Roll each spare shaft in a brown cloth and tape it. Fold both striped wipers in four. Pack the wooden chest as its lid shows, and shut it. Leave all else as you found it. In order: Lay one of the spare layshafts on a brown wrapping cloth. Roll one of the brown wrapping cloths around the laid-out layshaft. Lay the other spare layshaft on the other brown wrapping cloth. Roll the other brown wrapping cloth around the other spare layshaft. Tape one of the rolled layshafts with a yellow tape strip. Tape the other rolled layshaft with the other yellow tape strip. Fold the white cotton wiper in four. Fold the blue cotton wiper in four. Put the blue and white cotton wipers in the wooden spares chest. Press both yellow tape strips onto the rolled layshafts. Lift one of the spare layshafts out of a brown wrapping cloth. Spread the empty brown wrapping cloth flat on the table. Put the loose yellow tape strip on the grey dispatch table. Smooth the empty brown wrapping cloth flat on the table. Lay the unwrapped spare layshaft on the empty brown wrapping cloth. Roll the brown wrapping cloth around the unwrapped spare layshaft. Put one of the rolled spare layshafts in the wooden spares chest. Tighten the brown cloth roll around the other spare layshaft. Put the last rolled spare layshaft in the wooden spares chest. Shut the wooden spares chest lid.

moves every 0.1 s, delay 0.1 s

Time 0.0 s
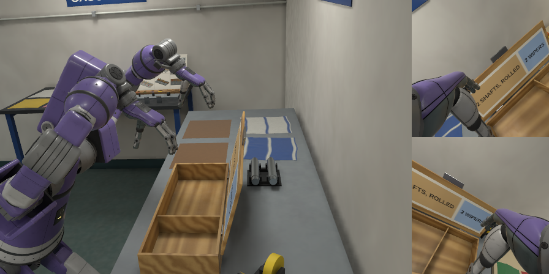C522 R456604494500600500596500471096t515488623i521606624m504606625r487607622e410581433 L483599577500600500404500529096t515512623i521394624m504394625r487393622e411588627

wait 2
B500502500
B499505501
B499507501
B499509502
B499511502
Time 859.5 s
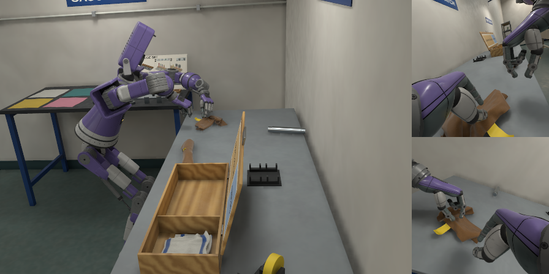C522 R462671766506596527597500476006t515532624i516561625m507543575r490540566e435603687 L487678787483591461451526583004t514467625i515439625m506456575r490459566e433636878

L512485511507497498500
L514485511508497498500
L514485510509498498500
L515487509509498498500
L516488509510498497500
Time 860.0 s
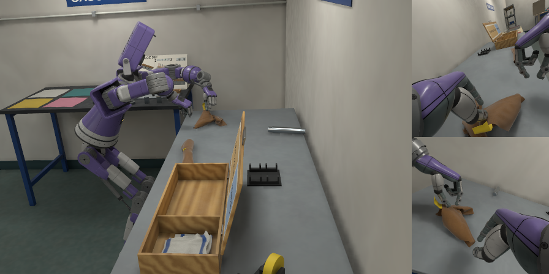C522 R462671766506596527597500476006t515532624i516561625m507543575r490540566e435603687 L493671793487596474448516584004t515467625i515439625m506456575r490459566e435629878

L517489508511498497500e508484491
L517489508510498497500e508483490
L516492508509498498500
L515494507508499498500
L512498505507499498500
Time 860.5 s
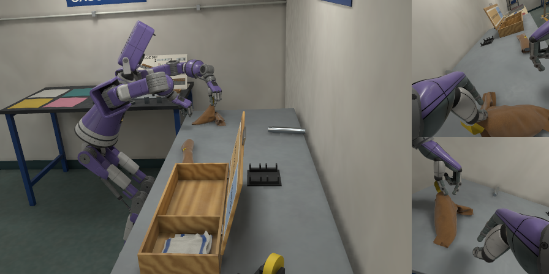C522 R462671767506596527597500476006t515532624i516561625m507543575r490540566e435603687 L502666799491599491445503583004t515467625i515439625m506456575r490459566e439622873

L509497503505499498500
hold
hold
L500500500
hold
hold
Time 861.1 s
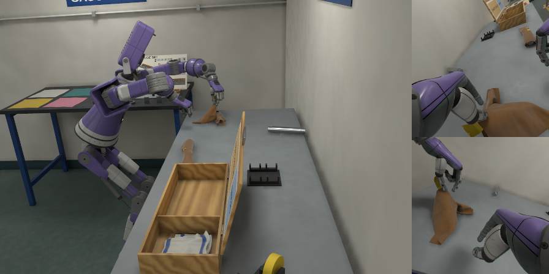C522 R462671767506596527597500476006t515532624i516561625m507543575r490540566e435603687 L505665800493600495444500583004t515467625i515439625m506456575r490459566e441620871

hold
Rt500498500i499502500
R503499498t500494500i499506500
R506498495500499500500
R511497492500498500500
R514497491500497500500t500499500
R518496489500497500500
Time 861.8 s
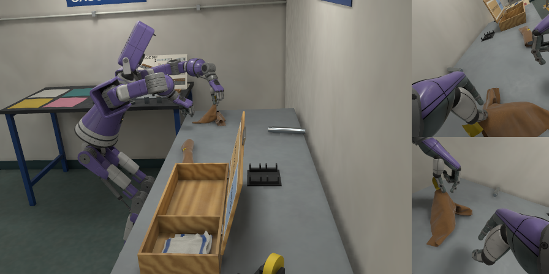C522 R464670765506596527597500477014t515526624i515566625m507543575r490540566e434603685 L505665800493600495444500583004t515467625i515439625m506456575r490459566e441620871

R521495489500496500500
R523495489500496500500
R523496490500496500500
R524497491500496500500
R525498492500496500500e497499496
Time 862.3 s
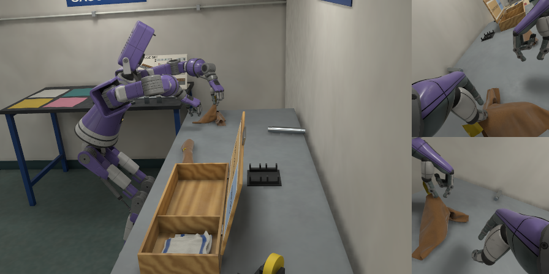C522 R476668759504596527599501485014t515526624i515567625m507543575r490540566e430604679 L505665800493600495444500583004t515467625i515439625m506456575r490459566e440621871

R525499494500496500500
R526499495500496499500
R525500497500496499500
R526500499500495500500
R526501501500495500500
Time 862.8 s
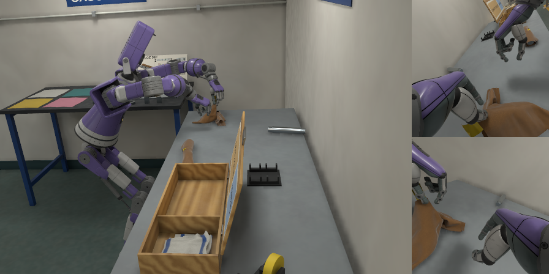C522 R490668757502596527600500492014t515526624i515567625m507543575r490540566e431605680 L505665800493600495444500583004t515467625i515439625m506456575r490459566e441620871

R525502502500496500500
R525503503499496499500
R524503505499496499500
R522504505500496500500
R519503505500497500500e508501512
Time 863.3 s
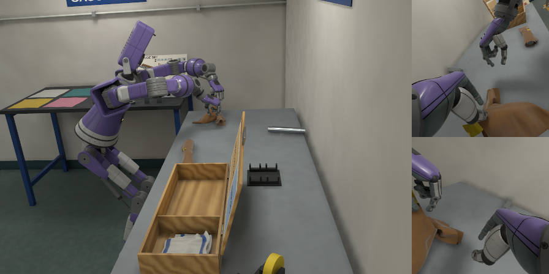C522 R502669760499596526600501500014t515526624i515567625m507543575r490540566e436608686 L505665800493600495444500583004t515467625i515439625m506456575r490459566e441620871

R515503504500498499500
R510502503500499499500
R505501502
hold
hold
